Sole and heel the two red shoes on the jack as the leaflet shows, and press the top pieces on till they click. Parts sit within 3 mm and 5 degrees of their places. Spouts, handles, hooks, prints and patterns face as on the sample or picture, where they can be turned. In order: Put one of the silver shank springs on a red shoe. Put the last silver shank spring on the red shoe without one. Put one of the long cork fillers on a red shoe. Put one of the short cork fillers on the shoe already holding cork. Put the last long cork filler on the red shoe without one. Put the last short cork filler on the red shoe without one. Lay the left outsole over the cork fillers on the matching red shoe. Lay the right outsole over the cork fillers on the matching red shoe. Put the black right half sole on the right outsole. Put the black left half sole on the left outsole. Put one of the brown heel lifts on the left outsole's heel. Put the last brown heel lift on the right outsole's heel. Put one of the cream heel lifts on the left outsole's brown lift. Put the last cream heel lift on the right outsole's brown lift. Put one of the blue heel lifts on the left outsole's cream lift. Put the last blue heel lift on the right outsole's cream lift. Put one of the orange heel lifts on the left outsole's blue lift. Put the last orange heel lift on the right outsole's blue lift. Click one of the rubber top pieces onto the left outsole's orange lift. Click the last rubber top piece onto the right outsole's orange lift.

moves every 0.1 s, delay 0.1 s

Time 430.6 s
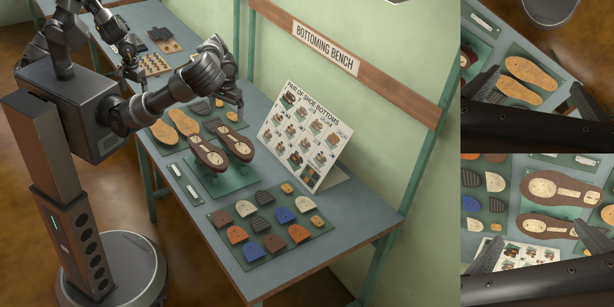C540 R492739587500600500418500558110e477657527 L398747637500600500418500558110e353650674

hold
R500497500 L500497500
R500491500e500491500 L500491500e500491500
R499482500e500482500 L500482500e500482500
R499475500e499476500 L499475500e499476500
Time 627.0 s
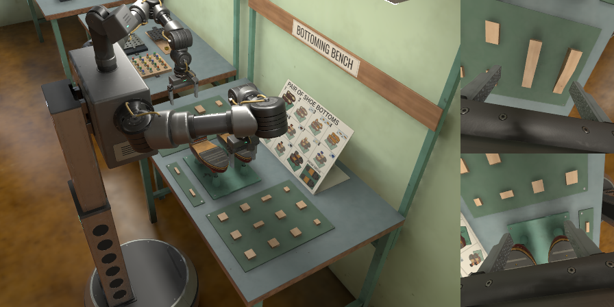C540 R508771560500600501413501451081e523679506 L444776668500600500413500450108e412682713

done
